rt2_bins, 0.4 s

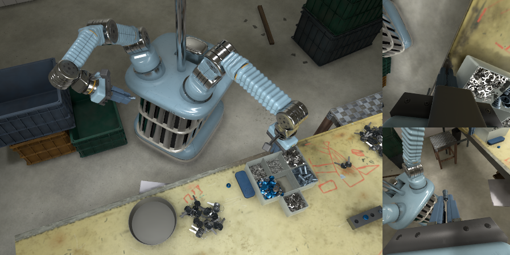R 471 85 127, -47 57 -67, 76 65 1, 11. L 318 620 14, -1 1 -100, 45 89 1, 6. Camera 942 622 1028, -46 -26 -85, -51 86 1

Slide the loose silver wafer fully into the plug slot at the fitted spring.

0 128 128 128 128 128 128 233 128 128 127 128 128 128 228
